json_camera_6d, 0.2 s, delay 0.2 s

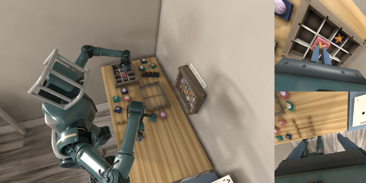R -3 203 935, 0 62 78, 28 75 -60, 110. L -111 -172 1546, -13 57 81, -56 -72 41, 11. Base. Camera 1180, 0 -62 -78
{"right": {"position": [-0.003, 0.203, 0.935], "rotation": [0.960, -0.217, 0.174, 0.278, 0.753, -0.596], "gripper": 0.110}, "left": {"position": [-0.111, -0.172, 1.546], "rotation": [-0.817, 0.407, -0.409, -0.563, -0.717, 0.411], "gripper": 0.011}, "base": [0.000, 0.000, 0.000]}

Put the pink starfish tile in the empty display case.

{"right": {"position": [-0.003, 0.203, 0.935], "rotation": [0.960, -0.217, 0.174, 0.278, 0.753, -0.596], "gripper": 0.110}, "left": {"position": [-0.110, -0.166, 1.552], "rotation": [-0.818, 0.413, -0.401, -0.565, -0.710, 0.420], "gripper": 0.000}, "base": [0.000, 0.000, 0.000]}
